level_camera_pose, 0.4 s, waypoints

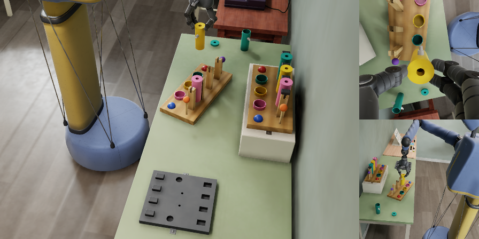R 102 1046 1668, 2 100 4, -87 0 50, 36, tips 0 -29 176, 15 31 178, -15 29 178. Base. Camera 1353, 0 70 71, 100 -1 0
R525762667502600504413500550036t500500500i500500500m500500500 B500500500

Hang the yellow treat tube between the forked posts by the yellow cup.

R529751644502600504414500551021t500527489i500476492m500479493
